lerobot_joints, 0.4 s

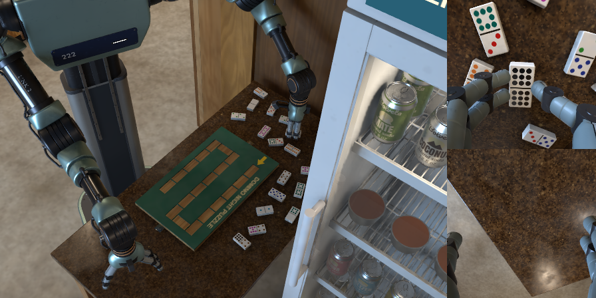R joints 33 -14 57 -12 -91 -82, 579 -107 110, 0 0 -100, 0 100 0, 126, tips 0 -75 146, 12 74 147, -12 74 147. L joints -30 60 84 63 -57 -44, 272 571 41, 0 0 -100, -79 62 0, 21, tips 0 19 145, 12 -19 146, -12 -19 146. Torso joints 823. Base. Camera 1235 -139 1398, -57 26 -78, 42 91 0
{"right_j1.pos": 33.3, "right_j2.pos": -14.4, "right_j3.pos": 56.8, "right_j4.pos": -11.9, "right_j5.pos": -90.9, "right_j6.pos": -82.2, "right_grip.pos": 100, "right_thumb_x.pos": 0.0, "right_thumb_y.pos": -74.9, "right_thumb_z.pos": 145.6, "right_index_x.pos": 11.5, "right_index_y.pos": 73.7, "right_index_z.pos": 146.7, "right_middle_x.pos": -11.5, "right_middle_y.pos": 73.7, "right_middle_z.pos": 146.7, "left_j1.pos": -29.8, "left_j2.pos": 59.9, "left_j3.pos": 84.2, "left_j4.pos": 62.7, "left_j5.pos": -57.4, "left_j6.pos": -44.0, "left_grip.pos": 17, "left_thumb_x.pos": 0.0, "left_thumb_y.pos": 19.0, "left_thumb_z.pos": 145.1, "left_index_x.pos": 11.5, "left_index_y.pos": -19.3, "left_index_z.pos": 146.4, "left_middle_x.pos": -11.5, "left_middle_y.pos": -19.4, "left_middle_z.pos": 146.4, "t1.pos": 823.2, "forward.pos": 0.0, "left.pos": 0.0, "turn_left.pos": 0.0}

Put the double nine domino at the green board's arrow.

{"right_j1.pos": 33.3, "right_j2.pos": -14.3, "right_j3.pos": 56.8, "right_j4.pos": -11.9, "right_j5.pos": -90.9, "right_j6.pos": -82.2, "right_grip.pos": 100, "right_thumb_x.pos": 0.0, "right_thumb_y.pos": -74.9, "right_thumb_z.pos": 145.6, "right_index_x.pos": 11.5, "right_index_y.pos": 73.6, "right_index_z.pos": 146.8, "right_middle_x.pos": -11.5, "right_middle_y.pos": 73.6, "right_middle_z.pos": 146.8, "left_j1.pos": -25.2, "left_j2.pos": 52.2, "left_j3.pos": 93.4, "left_j4.pos": 51.0, "left_j5.pos": -67.0, "left_j6.pos": -12.4, "left_grip.pos": 5, "left_thumb_x.pos": 0.0, "left_thumb_y.pos": 8.5, "left_thumb_z.pos": 141.5, "left_index_x.pos": 11.5, "left_index_y.pos": -11.7, "left_index_z.pos": 143.8, "left_middle_x.pos": -11.5, "left_middle_y.pos": -11.8, "left_middle_z.pos": 143.8, "t1.pos": 823.2, "forward.pos": 0.0, "left.pos": 0.0, "turn_left.pos": 0.0}
